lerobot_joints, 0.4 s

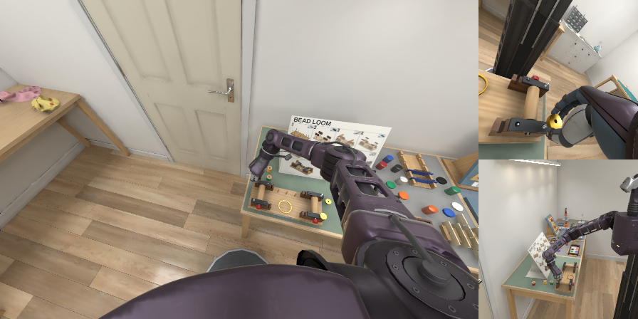R joints 58 32 -86 59 111 -75 -112, 454 -146 107, 0 -1 -100, -62 79 0, 19, tips 12 23 104, 20 56 105, 5 55 105, -9 35 47, -18 34 43. Torso joints 836. Base. Head -8 55. Camera 123 -13 747, 57 -8 -82, -14 -99 0
{"j1.pos": 58.3, "j2.pos": 32.2, "j3.pos": -86.2, "j4.pos": 58.7, "j5.pos": 110.6, "j6.pos": -75.3, "j7.pos": -111.9, "grip.pos": 24, "thumb_x.pos": 12.4, "thumb_y.pos": 23.4, "thumb_z.pos": 104.1, "index_x.pos": 19.7, "index_y.pos": 55.5, "index_z.pos": 105.1, "middle_x.pos": 5.2, "middle_y.pos": 54.9, "middle_z.pos": 104.7, "ring_x.pos": -8.7, "ring_y.pos": 34.8, "ring_z.pos": 47.5, "little_x.pos": -18.0, "little_y.pos": 34.2, "little_z.pos": 43.4, "t1.pos": 836.5, "forward.pos": 0.0, "left.pos": 0.0, "turn_left.pos": 0.0, "pan.pos": -8.1, "tilt.pos": 55.0}

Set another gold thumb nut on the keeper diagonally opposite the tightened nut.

{"j1.pos": 58.5, "j2.pos": 32.4, "j3.pos": -86.7, "j4.pos": 58.6, "j5.pos": 111.0, "j6.pos": -75.2, "j7.pos": -112.2, "grip.pos": 6, "thumb_x.pos": 13.5, "thumb_y.pos": 33.9, "thumb_z.pos": 101.6, "index_x.pos": 18.9, "index_y.pos": 50.3, "index_z.pos": 103.9, "middle_x.pos": 5.2, "middle_y.pos": 49.5, "middle_z.pos": 102.9, "ring_x.pos": -8.9, "ring_y.pos": 34.9, "ring_z.pos": 47.2, "little_x.pos": -17.7, "little_y.pos": 34.2, "little_z.pos": 43.4, "t1.pos": 836.3, "forward.pos": 0.0, "left.pos": -0.1, "turn_left.pos": 0.0, "pan.pos": -8.2, "tilt.pos": 54.9}
